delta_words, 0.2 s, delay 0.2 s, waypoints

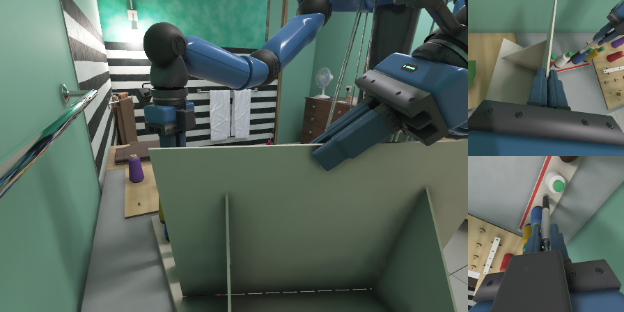R -122 191 460, 0 100 0, -44 0 -90, 17. L 105 90 252, -72 69 11, -3 -18 98, 7. Base. Camera 443, 1 36 93, 100 -2 0

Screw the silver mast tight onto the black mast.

R left 1 cw 48 close 17 L up 1 away 1 tipaway 0 close 7 B500500500
